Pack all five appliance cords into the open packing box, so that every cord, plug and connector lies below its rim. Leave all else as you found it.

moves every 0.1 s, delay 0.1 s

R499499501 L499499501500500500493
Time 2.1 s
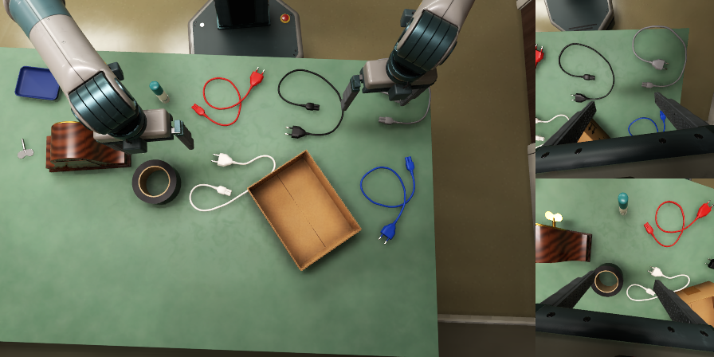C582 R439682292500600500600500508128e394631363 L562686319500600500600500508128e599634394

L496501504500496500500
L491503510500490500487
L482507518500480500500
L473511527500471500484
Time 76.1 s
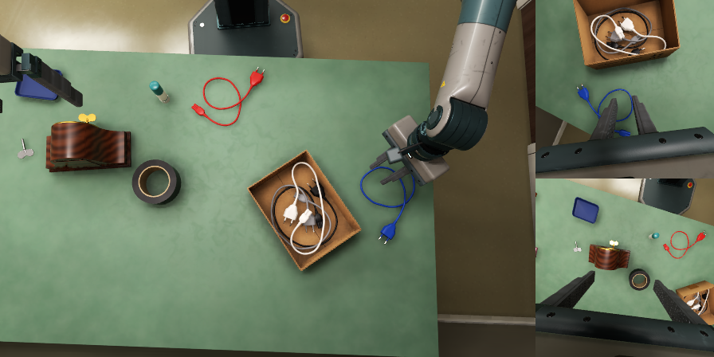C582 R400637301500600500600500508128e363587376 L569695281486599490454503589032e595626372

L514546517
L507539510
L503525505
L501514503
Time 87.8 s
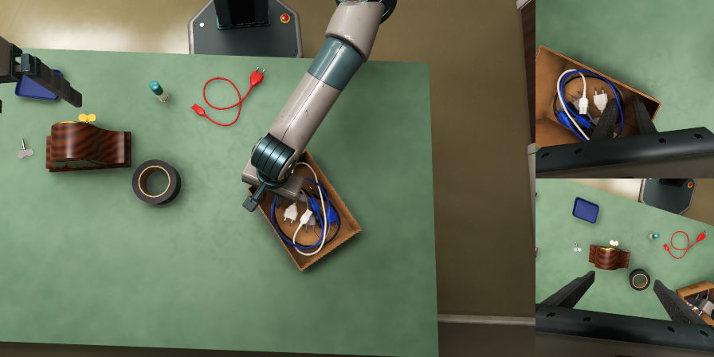C582 R399637301500600500600500508128e363587377 L502714264499597478408508540032e544633353

hold
hold
hold
L500488502
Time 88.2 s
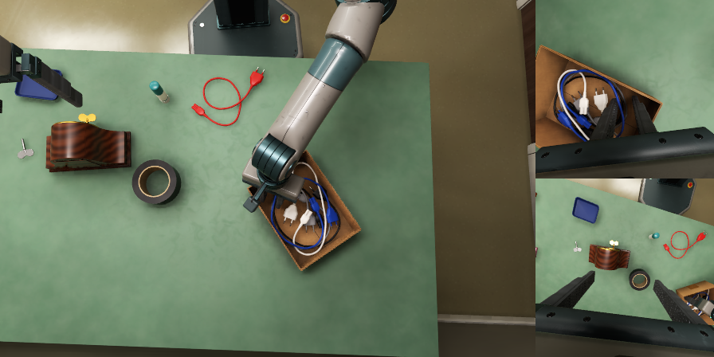C582 R400637301500600500600500508128e363587377 L502714263499597477408508540032e544633353

L501476502
L501458502
L500445505
L495440515500502501500e504463508
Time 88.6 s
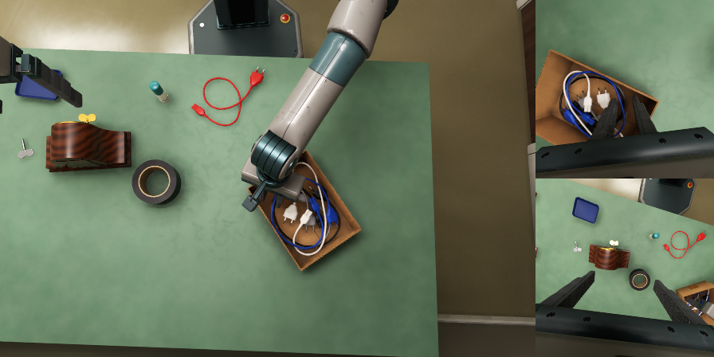C582 R400637301500600500600500508128e363587377 L502704264499597477408508540032e544627353

L489444528500506501500
L480459546500512502500
L474476560500518503500
L468490571500522504500
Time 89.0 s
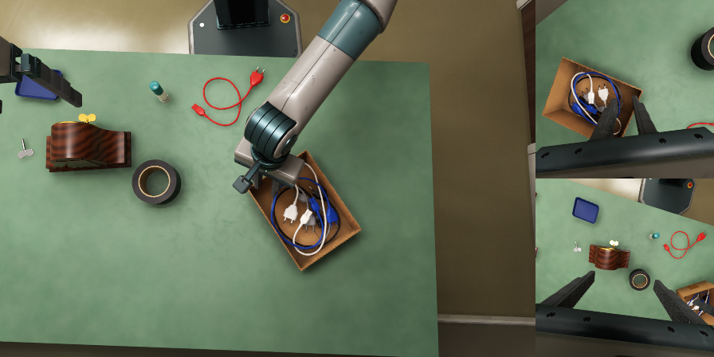C582 R399637301500600500600500508128e363587377 L497690274495597477413507548032e552614358

L466498577500523505500
L464501580500523505500
L463502581500523505500
L463503582500523504500e519489510
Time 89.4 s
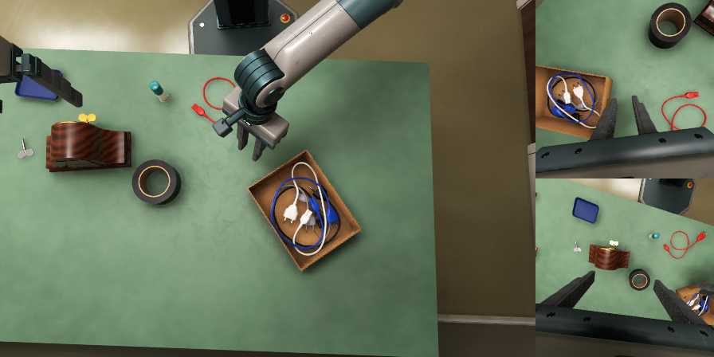C582 R400637301500600500600500508128e363588376 L486690297486597478426504567032e563607362

L463503582500524504500e514491508
L463503582500524504500e509493506
L463504582500524505500e506497503
L463505581501525505500e502500501
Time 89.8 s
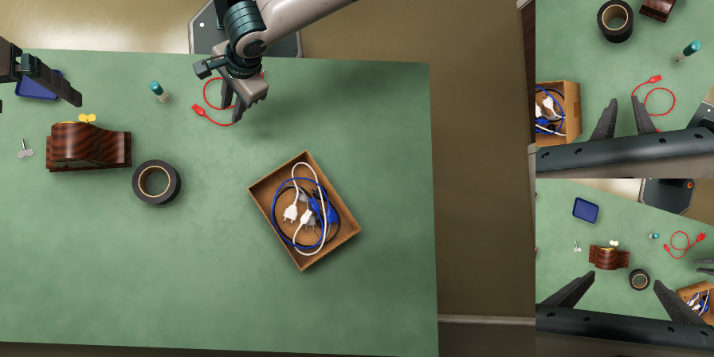C582 R400637301500600500600500508128e363588376 L475691321477596482445503583032e566604365

L464507580501526505500
L468514572501523505500
L473523562500519504500
L480535547500512503500
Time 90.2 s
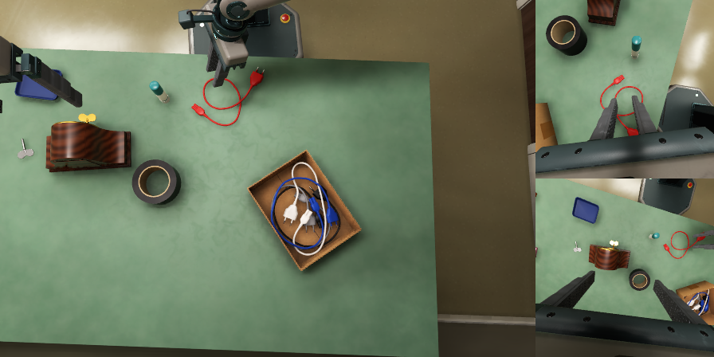C582 R400637301500600500600500508128e364588376 L465695344469594488467501594032e565604365

L486544534
L492544521501503501500e487523487
L496538512
L499525506
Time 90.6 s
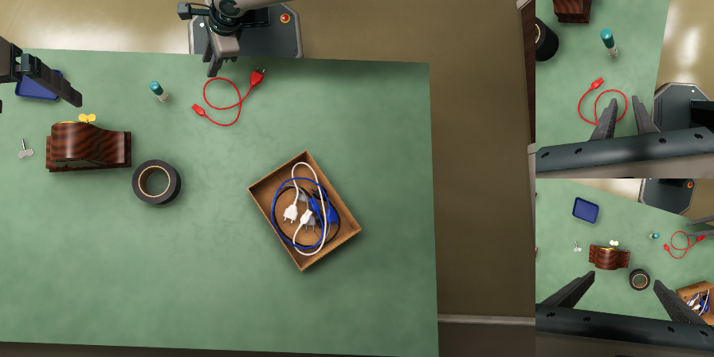C582 R400637301500600500600500508128e364588376 L461708352467594490472500596032e561610361

hold
hold
L501501501
hold
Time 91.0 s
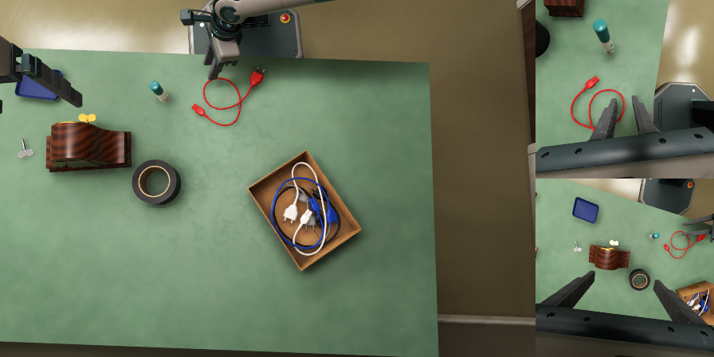C582 R400637301500600500600500508128e363588376 L461711352467594491472500596032e561612360

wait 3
L502500501
hold
hold
L502507500500502500500
L503515499500503500500
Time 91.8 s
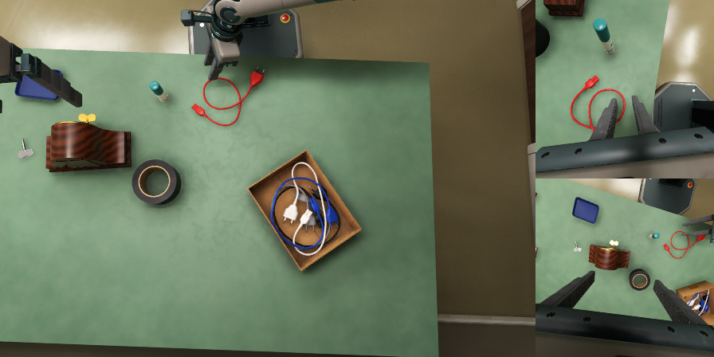C582 R400637301500600500600500508128e363588376 L461711352467594491473500596032e561613360

L503522499500504500500
L504524499500505500500
L503520500
L502515500499503500500
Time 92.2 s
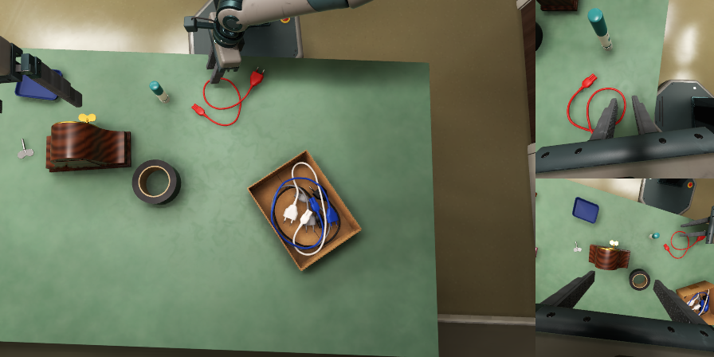C582 R400637301500600500600500508128e363588376 L462718352467594493477500597032e561619358

L502509500
L501506501
hold
hold
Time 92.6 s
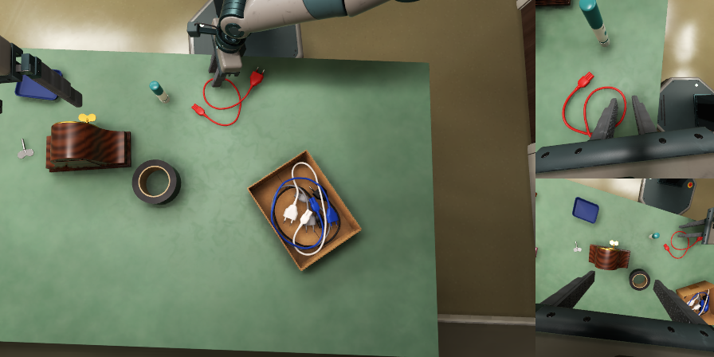C582 R400637301500600500600500508128e363588376 L462721351467594492479500598032e561621358

hold
L501499501500500500468
hold
hold
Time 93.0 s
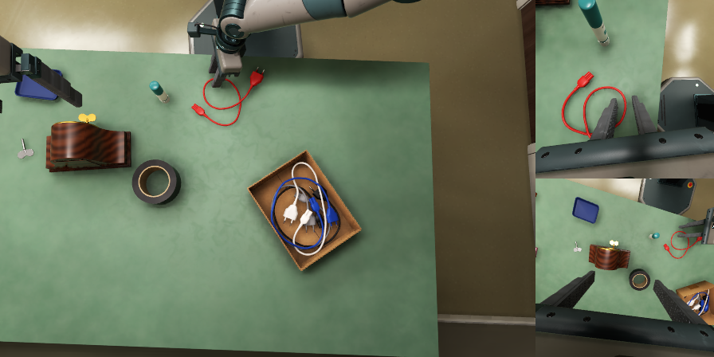C582 R400637301500600500600500508128e363588376 L462721351467594492479500598011e561621358

hold
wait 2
L501495501
L501491500500499501500
L502483500500498501500e503488504
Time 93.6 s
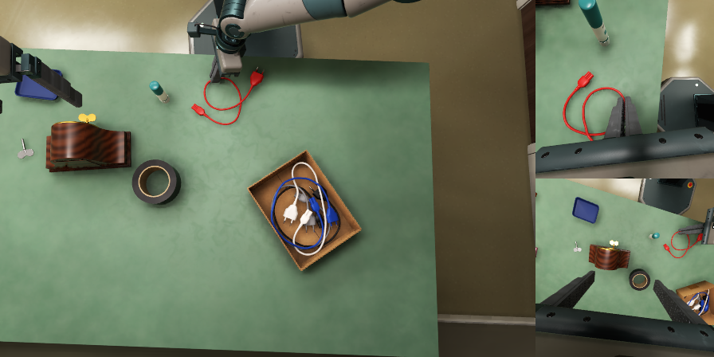C582 R400637301500600500600500508128e363588376 L462721351467594493479500598004e561620358

L503475499500497500500
L503464498499496500500
L503454498499495500500
L503443498499494500500
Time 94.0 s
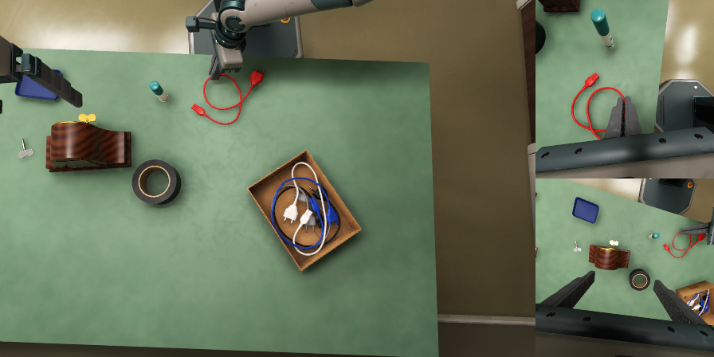C582 R400637301500600500600500508128e363588376 L463712350467594491475501597004e563613360

L503434498500493500500e510460518
L504424497499489500500e509453523
L505416496499484500500e507447528
L505410494498478501500e505444533
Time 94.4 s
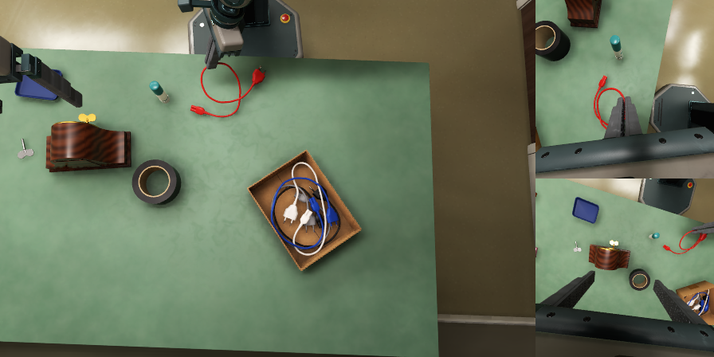C582 R400637301500600500600500508128e363588376 L464690349468594486465502594004e566599367

L506408492498474501500e502443536
L509410488497473501500e501447536
L512414483497473501500e500453535
L516421475497475501500e500462530
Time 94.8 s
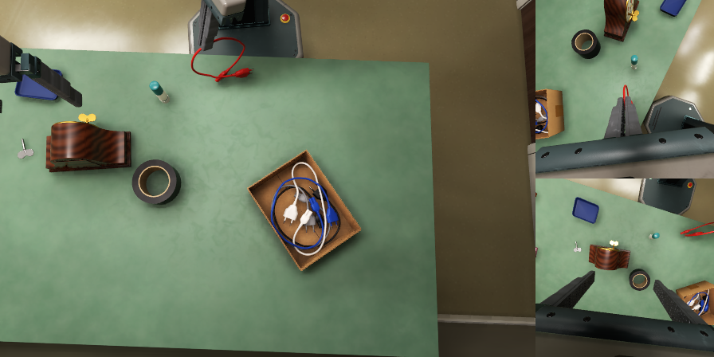C582 R399637301500600500600500508128e363588376 L466663345472593476441503580003e566582378

L520428468497476501500
L525437460498477500500
L529446453498478500500
L534458446498479500500
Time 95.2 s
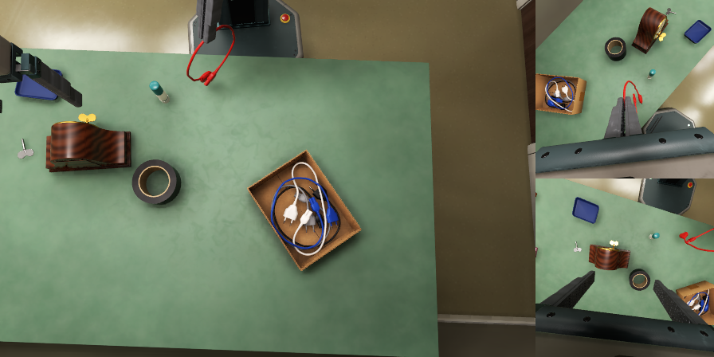C582 R400637301500600500600500508128e363587376 L473642334479592468423504563003e566574385

L537467440497480500500
L540477434497481500500e497504495
L542484431497482500500e495509490
L543490429497484500500e493513486
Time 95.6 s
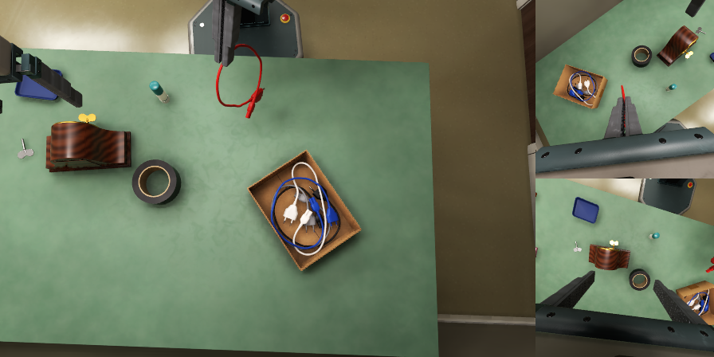C582 R400637301500600500600500508128e363587376 L484634314486592463411505546003e566574384

L544494427497485500500e491517482
L544497427497485500500
L543499428497486500500
L541500433497487500500
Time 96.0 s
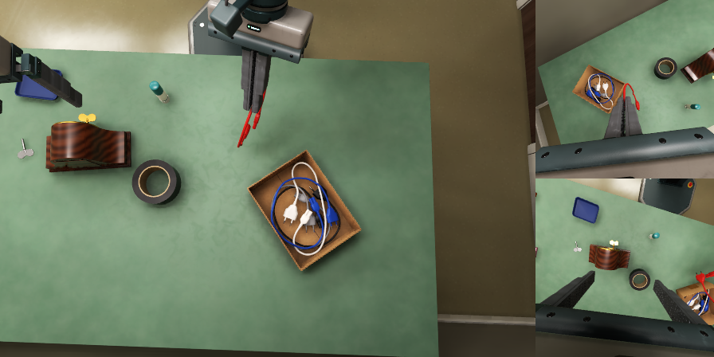C582 R400637301500600500600500508128e363588376 L496632292491591460405505531003e563580379

L538500438498488500500
L533500446498489500500
L529500453498491500500
L524500462498492499500
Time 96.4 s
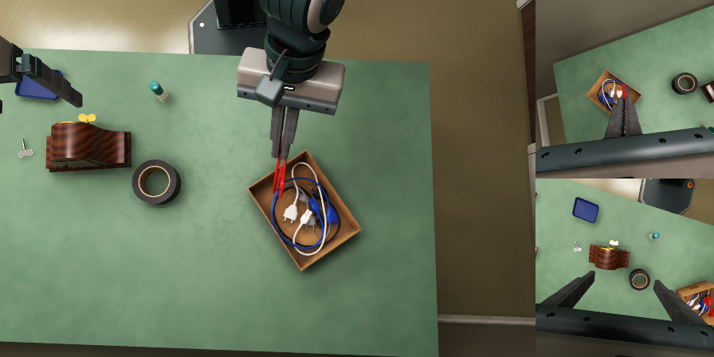C582 R400637301500600500600500508128e363587376 L507632274496591458402504520004e557586372

L520500469498494499500
L514499478498495499500
L510499485
hold
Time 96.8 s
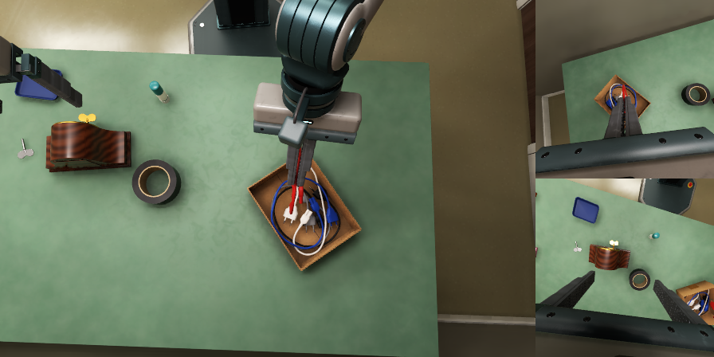C582 R400637301500600500600500508128e363587376 L512633265499590457401505514004e551590369

L504499497
hold
hold
hold
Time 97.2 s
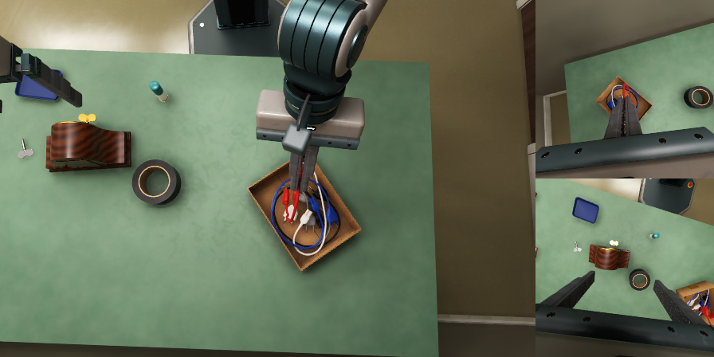C582 R400637301500600500600500508128e363587376 L512633264499590456401506513004e551590368

hold
hold
hold
hold
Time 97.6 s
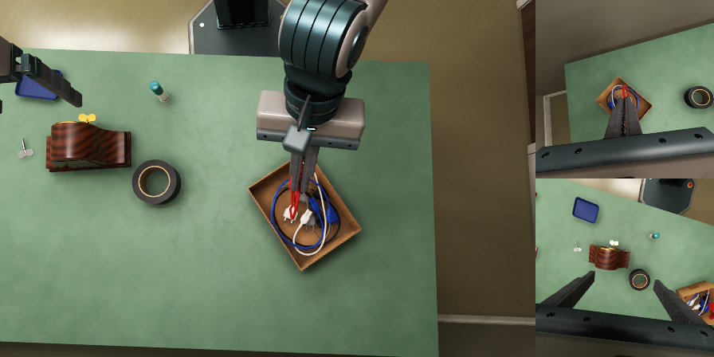C582 R400637301500600500600500508128e363587376 L512633264499590456401506513004e551590368

hold
hold
hold
hold
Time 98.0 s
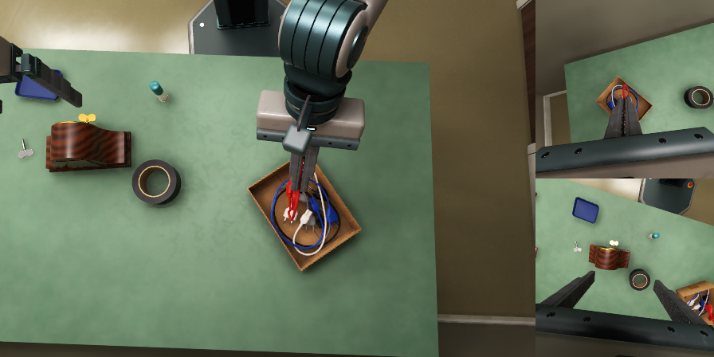C582 R400637301500600500600500508128e363588376 L512633264499590456401506513004e551590368

L501499502
L501504502
L501513502
L501527502
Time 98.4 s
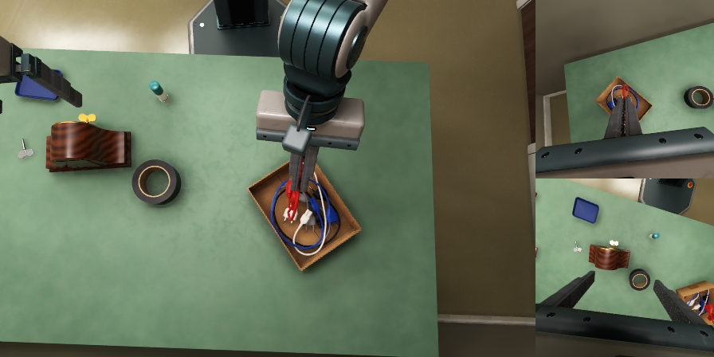C582 R400637301500600500600500508128e363587376 L512634264500590456401506513004e551591368

L501541502
L501553502500500501500e515517493
L502560501
L509561497501501500500
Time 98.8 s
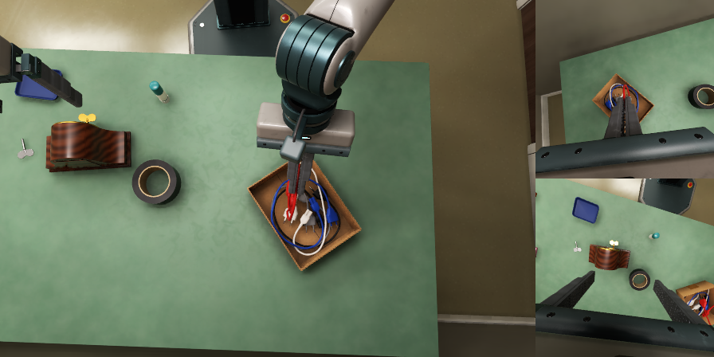C582 R400637301500600500600500508128e363588376 L512648264499590456401506513004e556594367

L519558490501503499500
L530552483500505498500
L538547478500506497500
L542544476499507497500
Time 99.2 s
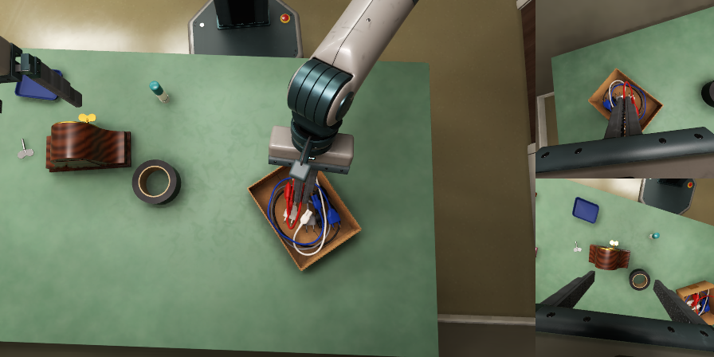C582 R400637301500600500600500508128e363588376 L519665259499590457402507517004e561603364

L544544475499508496500
L542546476498509496500
L540549478498509495500
L535550481498510495500
